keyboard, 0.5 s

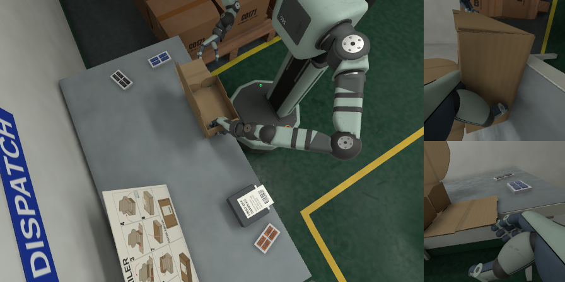R 12 985 732, 7 50 -86, -100 1 -7, 63, tips 12 2 104, 18 77 105, 3 77 105, -11 77 102. L 42 954 347, -53 81 -25, 44 1 -90, 3, tips 15 -33 103, 19 -48 104, 4 -50 104, -10 -50 102. Base. Camera 977, 3 95 31, 100 -3 0

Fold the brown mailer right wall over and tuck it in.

R> a1 f1 s6 x1 index 0 -1 0 L> x3
